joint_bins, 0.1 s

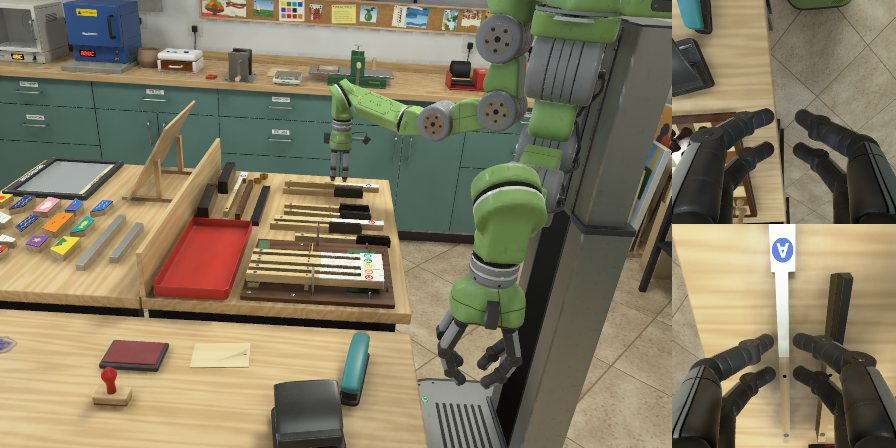R joints 32 -9 65 43 137 123 15, 455 -431 48, 0 0 -100, 0 100 0, 16, tips 18 -16 147, 18 16 146, -18 16 146, -18 -17 146. L joints 65 -12 83 44 64 -153 -6, 264 584 172, 0 0 -100, -100 10 0, 18, tips 19 17 147, 18 -17 146, -18 -17 146, -18 17 146. Torso joints 750. Base. Camera 471 1175 677, -1 -90 -45, -100 -2 6

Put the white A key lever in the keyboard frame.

128 129 125 128 130 125 130 33 128 128 128 128 128 128 128 128 128 128 128 128 128 128 128 128 128 128 128 37 128 128 128 128 128 128 128 128 128 128 128 128 128 128 128 128
